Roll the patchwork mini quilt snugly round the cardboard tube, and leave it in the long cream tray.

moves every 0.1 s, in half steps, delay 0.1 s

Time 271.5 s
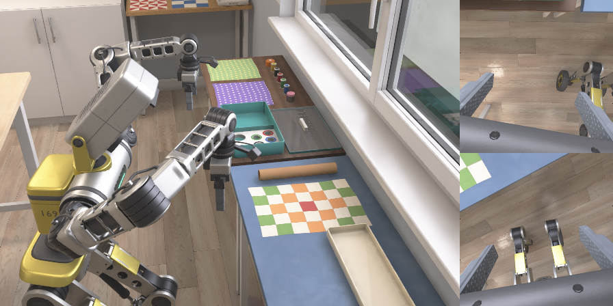C533 R491699505500600500493500400110e452655445 L462706652500600500493500400110e391662644

hold
B500500504
B501500514
B502500528
L499500502 B503500542
R499500502 L498500501 B504500553
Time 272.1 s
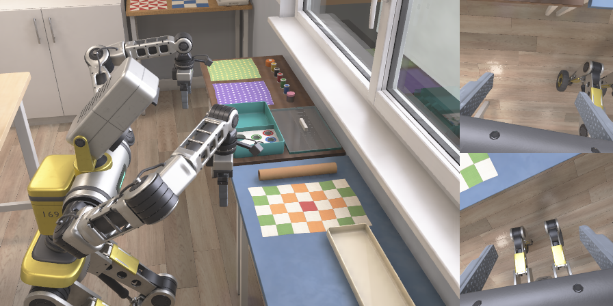C533 R493699513500600500501500400110e459655450 L453706657500600500501500400110e383662643

B504500562
B505500569
R499500502 L498500501 B505501573
B505501574
B505500572
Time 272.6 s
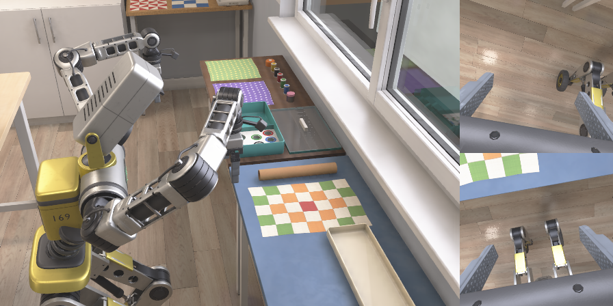C533 R496699540500600500527500404110e480655470 L420706669500600500527500404110e356662637

B505500567
B504500559
B503500549
R501500498 L502500499 B503500538
B502500525
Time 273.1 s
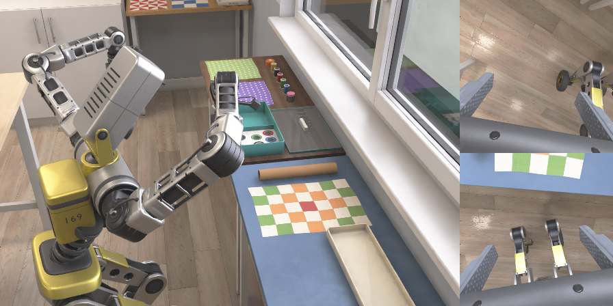C533 R493699561500600500546500411110e492655490 L393706672500600500546500411110e337662627

B501500511
R501500498 L502500501 B507500502
B521500499
B536500499
B548500499
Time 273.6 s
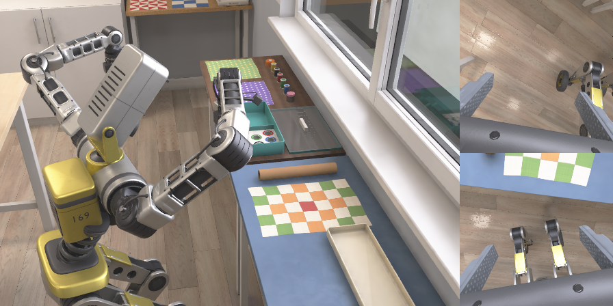C533 R500699566500600500548500412110e501655495 L398706675500600500548500412110e342662630

R502500501 B556500500
B558500500
B554500500
B545500500
B533500500
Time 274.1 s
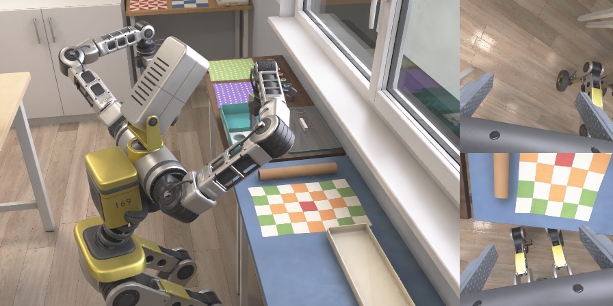C533 R528699581500600500548500412110e526655509 L425706690500600500548500412110e368662644

B518500500
B505500496
B499500484
B500500468
L504500499 B503500452
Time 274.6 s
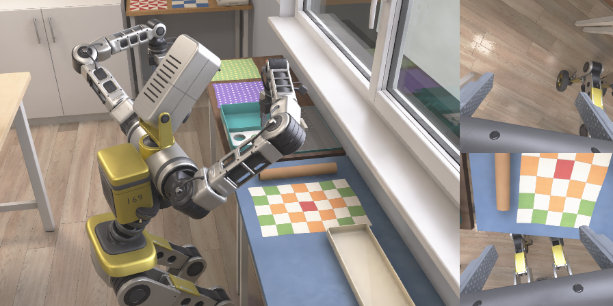C533 R532699576500600500542500409110e528655507 L437706692500600500542500409110e377662650

R502502499 B505500441
B506500434
R501500498 B505500433
L502500501 B505500437
B504500445
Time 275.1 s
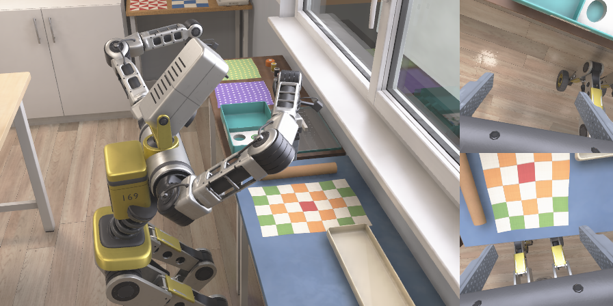C533 R538699555500600500521500402110e518655486 L471706689500600500521500402110e405662661

L500500500 B503500457
L498500501 B502500473
L496500501
R499500504
L498500501
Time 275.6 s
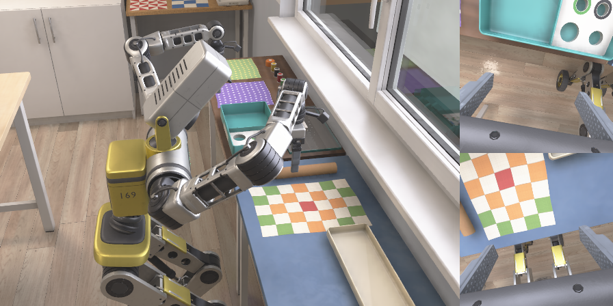C533 R539699546500600500512500401110e513655480 L483706685500600500512500401110e415662664

hold
hold
R499502496500502500460
R491516479500514500460
R482530458500526500460
R477538446500532500466
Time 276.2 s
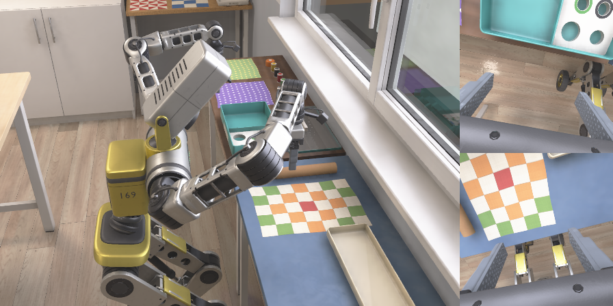C533 R537701544500600500505500400059e512656475 L483706686500600500512500401110e415662664

R476542442500534500500
R476544442500536500500
R476544442500536500500e472512441
R476542442500536500500e469512444
R476542442499536502500
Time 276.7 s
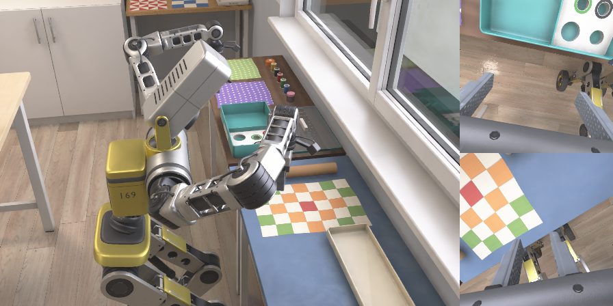C533 R531713528501600500473500404036e505660458 L483706686500600500512500401110e415662664

R476542442499536502500
R476542442500536500500
R477540444500534500500
R480534451500528500500
R489520472498516499500
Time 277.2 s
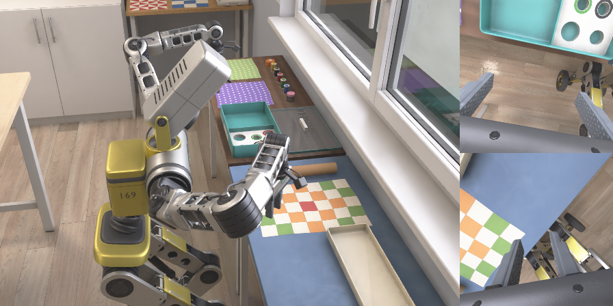C533 R525724513500600501443501418036e497668444 L483706686500600500512500401110e415662664

R496506491498506501500
R500500500
hold
hold
L500504500
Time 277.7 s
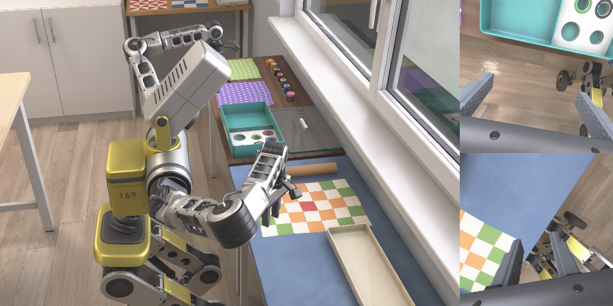C533 R523726510500600500439500421036e497669444 L483706686500600500512500401110e415662664

L499510496496498499500
L501518490492494498500e496522514
L502528484488492499500e496538522
L506536479486490498500e497548526
L509542471482490497500e501554529
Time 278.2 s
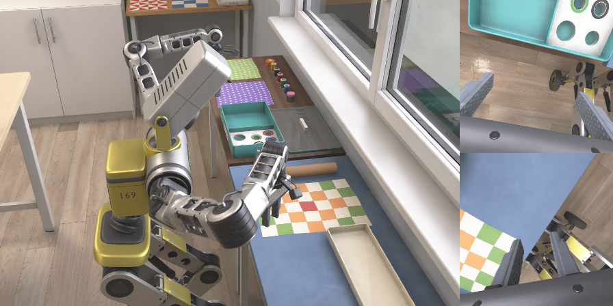C533 R523726510500600500439499421036e497669444 L484712682501600492518492402110e414669668

L516546463480492499500e506562533
L523546452479492501500e518566534
L532544442481494503500e528570534
L536538433483496504500e537576534
L540530426486500505500e550572532
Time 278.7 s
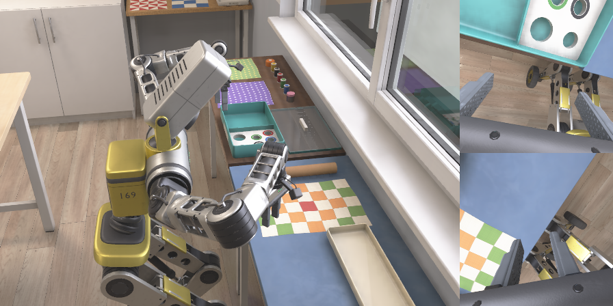C533 R524725510500600500439500421036e497669444 L490724668501597474525475406110e420688677

L543520420491504504500e563562527
L544512416495506505500e573550523
L541504415499506504500e580536519
L536496418505506503500e584526510
Re500500500 L530490423512508503500e586514504
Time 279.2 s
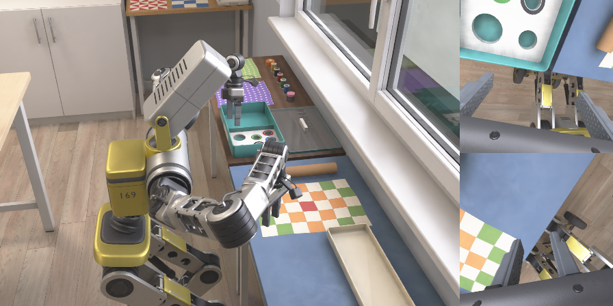C533 R523726510500600500439500421036e497669444 L502726644496596473521475405110e440700682

L524484430515508500500e583500497
L520480437519506499500e574488492
L514482446519504497500e569482489
L510482455520504495500e557476488
L507484465518502494500e547474487
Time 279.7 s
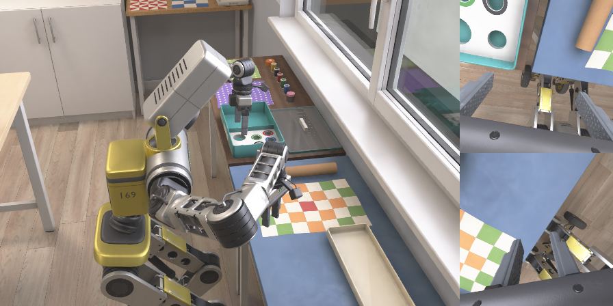C533 R523726510500600500439499421036e497669444 L507722630497599490516491402110e460697680

L505486472514502495500e534476490
L503490480511502497500e527482491
L501492488509500498500e520490493
L502496494504500499500e509492496
hold
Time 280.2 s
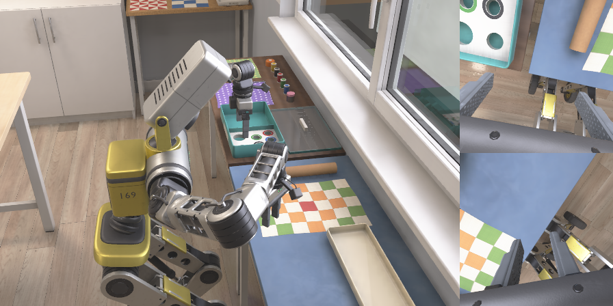C533 R523726510500600500439500421036e497669444 L508719625500600500515500401110e467693678

hold
hold
L527510492500500500460
L554520483500500500460
L576530476500500500460
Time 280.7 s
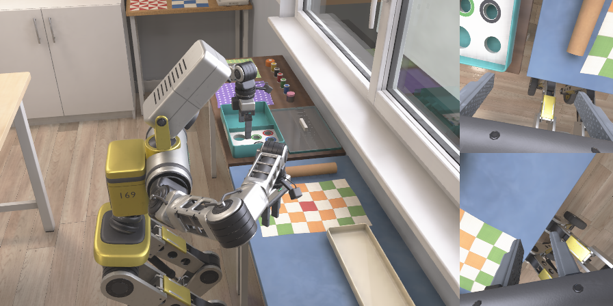C533 R523726510500600500439500421036e497669444 L513721624499600500515500401077e471693676

L590536474
L594538473501500498500
L596536471
L596536471
L596538471e557506455
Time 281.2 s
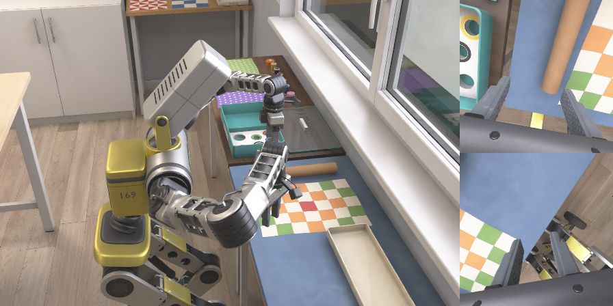C533 R523726510500600500439500421036e497669444 L541732615499600500515500401068e490695666

L594540473
L585544475
L558554484
L529556493
L511536499
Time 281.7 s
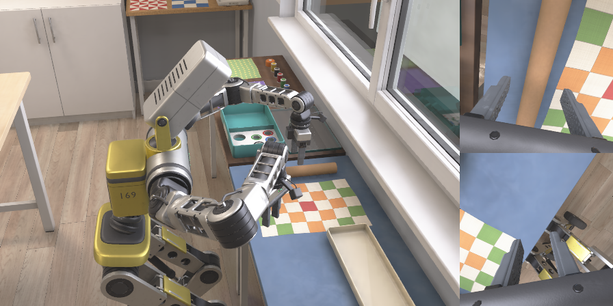C533 R524726510500600500439500421036e497669444 L556744611499600500515500401068e500700656

hold
hold
hold
L500528500
L501554498
L499562498
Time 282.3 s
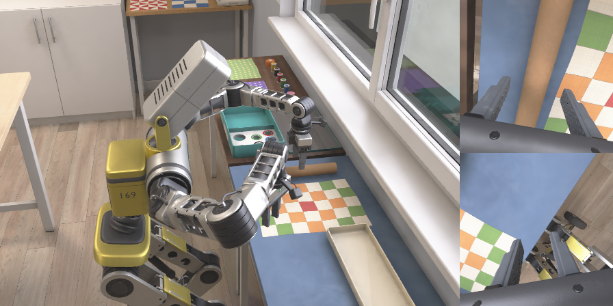C533 R523726510500600500439500421036e497669444 L556750611500600500515500401068e500703656

L499548498
L500526500
L500508500
L500500500
L500500500500500500462
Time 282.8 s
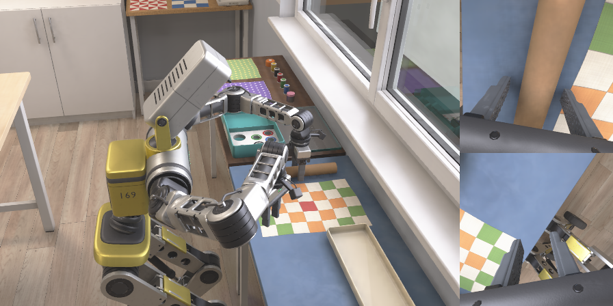C533 R523726510500600500439500421036e497669444 L556758610500600500515500401068e500706656

hold
hold
hold
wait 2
L501474498e502482499
L499452496500498500500e502474499
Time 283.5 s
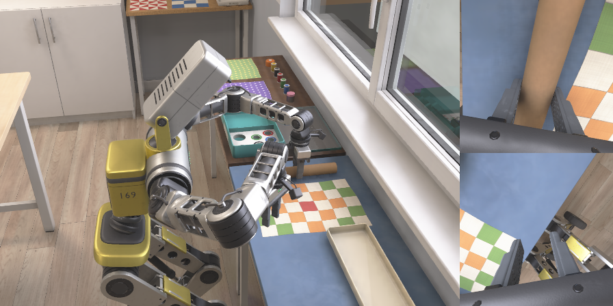C533 R524726510500600500439500421036e497669444 L556758610500600500515500401039e500705656

L494450482500484500500e505478495
L492466469500468500500e509484488
L490482458500458500500e515490481
L489494454500454500500e513496483
L488500451498452499500
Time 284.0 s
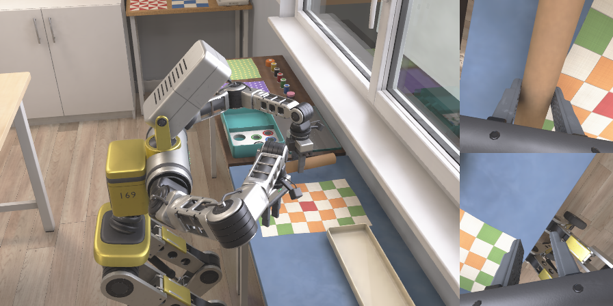C533 R523726510500600500439500421036e497669444 L555749603500600500539500408039e503701652

L488502449498450499500
L488502449500450500500
L488502451500450500500
L488500451498450499500
L490500450498452499500
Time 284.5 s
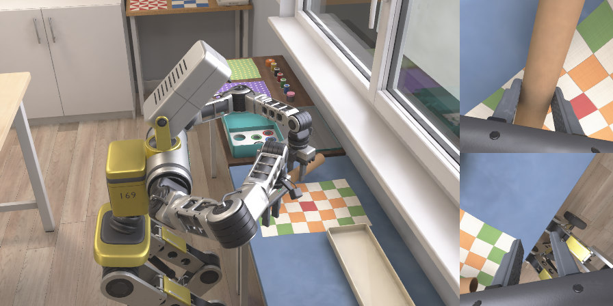C533 R524726510500600500439500421036e497669444 L551749590501600500577500436039e507702646

L490502450499452502500
L488502451499450502500e517492467
L488500451500450500500
L488500451498450499500
L490504452498450499500
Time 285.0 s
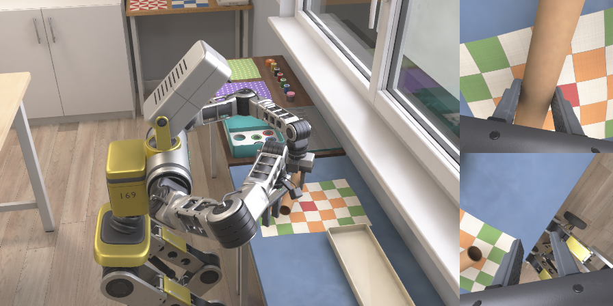C533 R523726510500600500439500421036e497669444 L548749576500600500597500477039e512701637

L491508456500452500500
L491518463500462500500
L493532471500474500500
L496536484500486500500
L500534494
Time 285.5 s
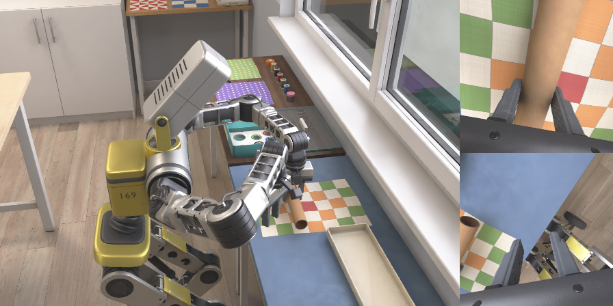C533 R523726510500600500439500421036e497669444 L546754566500600500599500512039e514704631

L500520500
L500506500
hold
hold
R500506508 L500500500500500500521
R499514518502500499500e509490513
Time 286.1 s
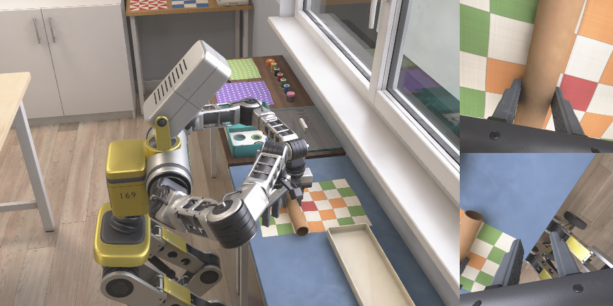C533 R523726510500600500439500421036e497669444 L546758566500600500599500512041e514706631

R497518526
R498520531 L500496500
R499526535 L500476500
R498528539502500499500 L497452503
R496528540 L484442512500510500500
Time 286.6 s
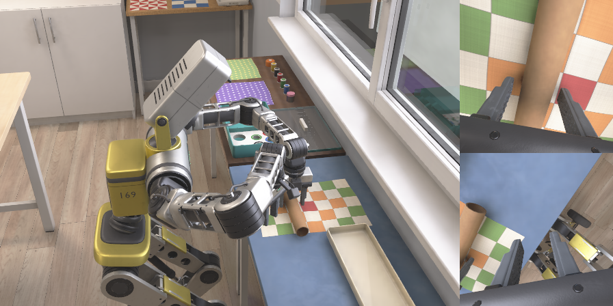C533 R523732520501600501439501421036e503666451 L546753566500600500599500512060e514703631

R496528540 L469450525500522500500
R498530541502500499500 L455472540501534498500
R499534537e523494537 L442494549501542498476
R498538532 L436504554501546498500e466502568
R499540527501500498500 L435504553500548500500e462500567
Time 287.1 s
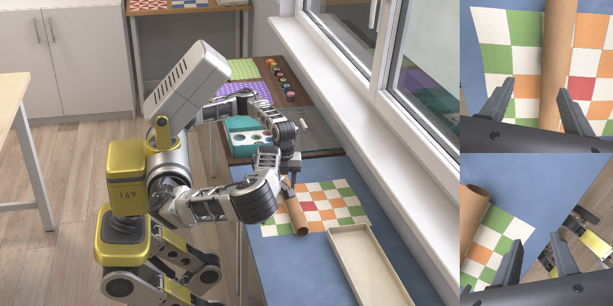C533 R522741530502600502439503421036e510665461 L533746577503600499598497480036e508701645

R499540518 L435504553500548500500
R499540512 L435506551500546500500
R500534508 L440512548500544500500
R499530502 L450520543500540500500
R500526500 L468532527500524500500
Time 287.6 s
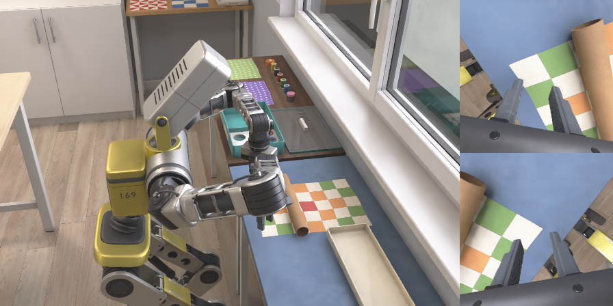C533 R522751533502600502439503421036e515668466 L517749590504600498581496442036e496703660

R500522500 L485538511500508500500
R500512500 L495526503
L498510501
R500500500
hold
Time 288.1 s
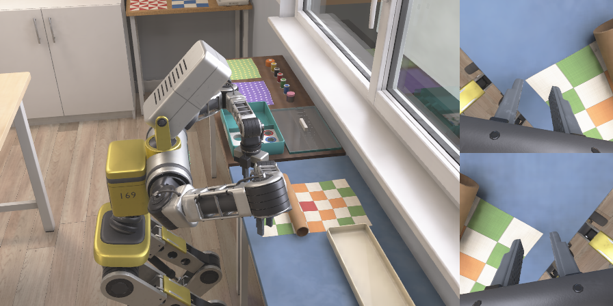C533 R522754533502600502439503421036e516669466 L515754592503600498579496439036e494706662

R500502500 L500502500
R502516501 L499516502
R502530501 L497530503
R499532502 L497532503
R499526502 L499526502
R500514500 L500514500
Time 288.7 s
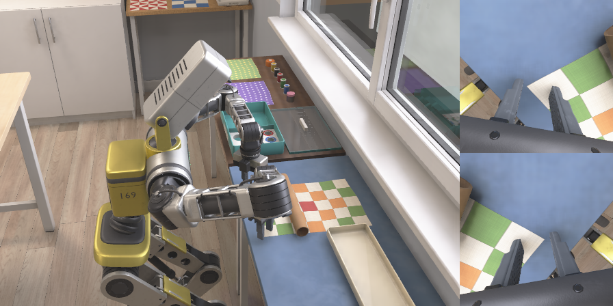C533 R522760533502600502439503421036e519672468 L514760592503600498579496439036e493709663

R500508500 L501508498
R499508510 L501508488
R498508522502500501464e508496525 L504508478500500500464
R496508522e507496520 L502508478
Re504502509 L502508486496500499500
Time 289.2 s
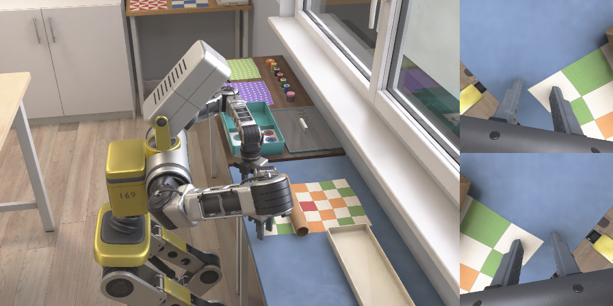C533 R522760536502600502439503421022e520671471 L515760590503600499579497439019e496709660

hold
hold
hold
hold
hold
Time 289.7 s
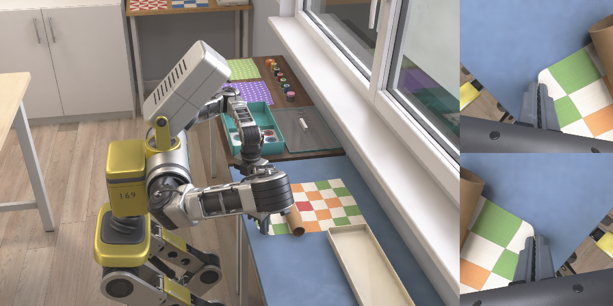C533 R522760537503600503439504421002e520671471 L515760589504600498579495439002e496709661

R486500498498500506500 L487500501500500506500
R471492501497500510500 L470492503499500510500
R451486506496500514500 L451486506498500514500
R433486510498500516500 L434486508498500516500e483492518
R421492508497500518500 L423492509497500518500e481490516
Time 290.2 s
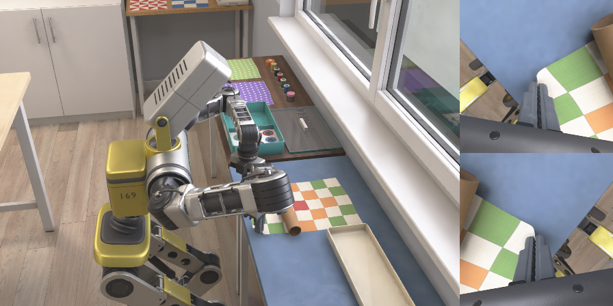C533 R512758538494600501439497421002e520670473 L505758590495600497579502439002e493708663

R417494509497500518500 L417494509497500520500e479496515
R426492508498500516500 L425492509498500516500
R444488508498500514500 L444490508501500513500
R480480507495504517500 L480480505502496517500
R514468504490508522500 L514466504504492524500
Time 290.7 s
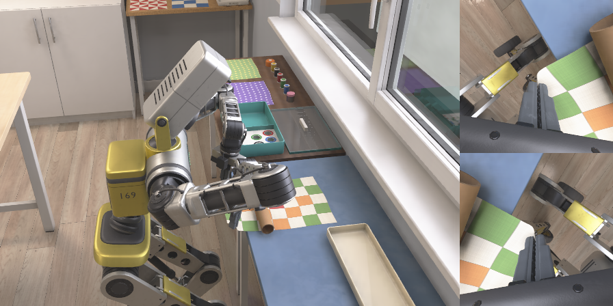C533 R496755540481598499440487421002e521670477 L489756592482598496578512439002e490707666

R538456504490516524500 L538454506505486528500
R552450505489522526500 L554448506505478528500
R564458508486526529500e508508508 L566456509507472531500
R570472510482528530500 L570470508510472534500e529482475
R568490509478530529500e511508520 L570488508514470535500e533474467
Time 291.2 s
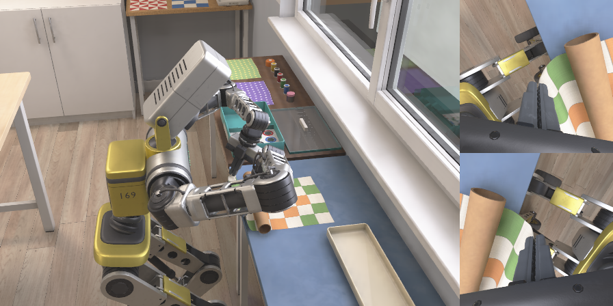C533 R509744541456590495432463436002e523673477 L502744594457590494582536455002e495703661

R563504506476530529500e522534541 L566504509516470533500e534472465
R552516505476528529500 L555516510516472533500e530482464
R542524505476526529500 L544524507516474533500e531490461
R531522500475522526500 L531522506517476531500
R521516497476518523500 L523516508516480527500
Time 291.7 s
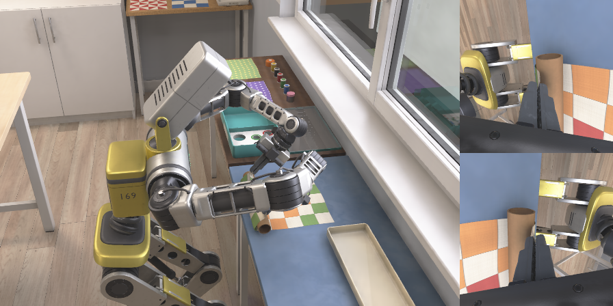C533 R523746543431572492434433466002e529684489 L517746596432572491573567484002e504699651

R517510498479516517500 L517512506515484522500
R516506500484512512511 L515508506514488516511e517502475
R511504499490506508500 L507504504508494508500e507494487
L502502501
R498502499500500500500 L500502500500500500500
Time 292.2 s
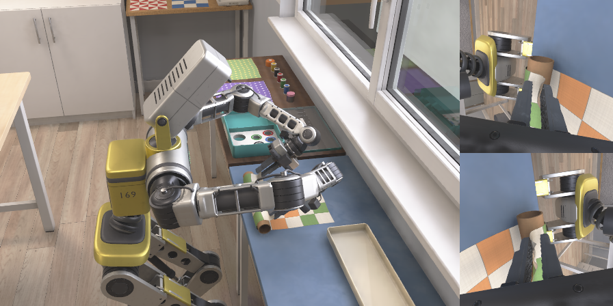C533 R527749543422561490441421484013e531689494 L520749597422562490562578499013e507700646

R502498501 L502498501
R510490503503500497500 L508490500499502498500
R515482504506496491504 L516482500496504491504
R513478505516488479500 L515478498491512477500
R507480506523480467506 L507480496485520461505
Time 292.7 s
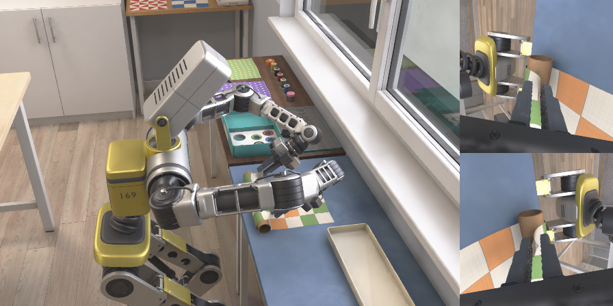C533 R529746543425565490437425479017e530686493 L523746597425566490566575496017e507698647

R488486505531470454500 L490486491481530445500
R471492507534462443500e469432442 L472492487482540435500
R455500505534454434500e461428444 L456500485485546430500
R447508505528450433500 L449508483490550429500
R447514505520452439500 L448514484494548436500
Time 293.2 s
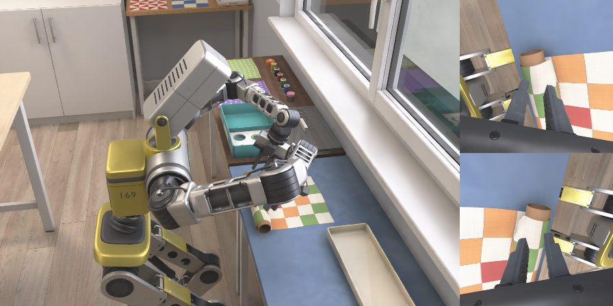C533 R523744545469595495425473439022e521669480 L517744594470595497588527460022e496690660

R456514503513458450500 L456516486499540448500
R473510501508476471500 L473510491501524471500
R492504500502492492500 L491504496
hold
L500502500499500502500
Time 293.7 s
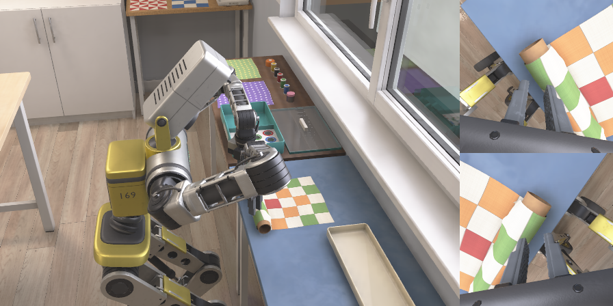C533 R515746545500600500439500421022e518663479 L509746592501600500579499439022e493689662

R500502500 L499502502
R504510501500500500500 L503508503500500500500
R508518502 L505516503
R506518502 L503518503e500502500
R504514501 L502516501
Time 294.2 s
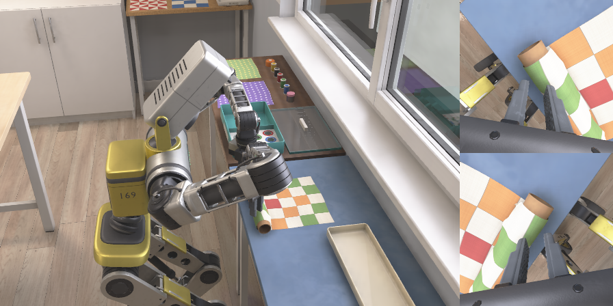C533 R516749546500600500439500421022e519664480 L510749592500600500579500439022e492690663

R508508502 L508508502
R518504503 L518504503
R532504504 L532504504
R544506505 L542506505
R548506506e506510508 L548506506
